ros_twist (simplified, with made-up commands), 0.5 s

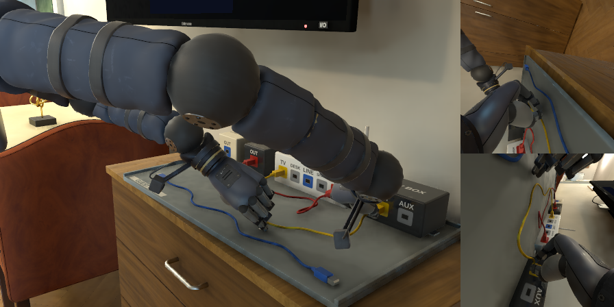R 656 -423 898, 79 -1 -62, 1 100 0, 0, tips 15 37 124, 16 55 126, 7 45 67, -10 41 60, -22 40 54. L 494 -305 876, 61 -13 -78, 19 98 -1, 0, tips 13 -41 123, 17 -52 125, 6 -44 68, -10 -41 60, -21 -40 54. Base. Camera -27 -876 1247, 59 75 -29, 79 -61 0

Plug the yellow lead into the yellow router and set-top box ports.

right_twist: {linear: {x: -0.022, y: -0.003, z: 0.027}, angular: {x: 0.01, y: 0.01, z: -0.12}}
right_gripper: {position: 0.016}
right_thumb: {thumb_x: -0.001, thumb_y: -0.029, thumb_z: 0.003}
right_index: {index_x: -0.004, index_y: 0.030, index_z: 0.003}
right_middle: {middle_x: -0.002, middle_y: -0.001, middle_z: 0.007}
right_ring: {ring_x: 0.000, ring_y: 0.000, ring_z: 0.005}
right_little: {little_x: 0.001, little_y: -0.003, little_z: 0.007}
left_twist: {linear: {x: -0.002, y: 0.016, z: 0.052}, angular: {x: 0.00, y: 0.00, z: 0.08}}
left_gripper: {position: 0.011}
left_thumb: {thumb_x: 0.001, thumb_y: 0.034, thumb_z: 0.005}
left_index: {index_x: -0.004, index_y: -0.029, index_z: 0.003}
left_middle: {middle_x: 0.000, middle_y: 0.002, middle_z: 0.012}
left_ring: {ring_x: 0.000, ring_y: 0.002, ring_z: 0.010}
left_little: {little_x: -0.001, little_y: 0.000, little_z: 0.005}
cmd_vel: {linear: {x: 0.000, y: 0.000}, angular: {z: 0.000}}
